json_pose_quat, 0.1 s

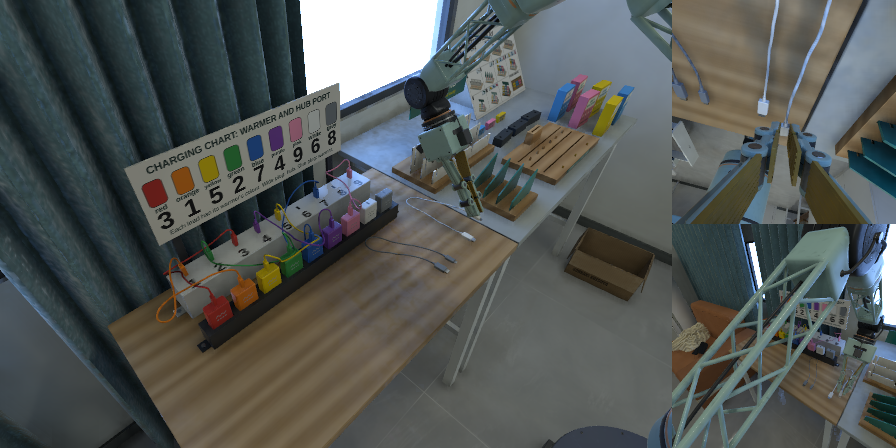R 709 -112 70, -61 3 -79, 8 -99 -10, 11. Camera 370 715 744, 55 -51 -66, -69 -72 -2
{"arm": {"position": [0.709, -0.112, 0.070], "rotation": [0.036, -0.944, -0.053, 0.322], "gripper": 0.011}}

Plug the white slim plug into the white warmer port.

{"arm": {"position": [0.725, -0.115, 0.100], "rotation": [0.061, -0.953, -0.115, 0.275], "gripper": 0.000}}
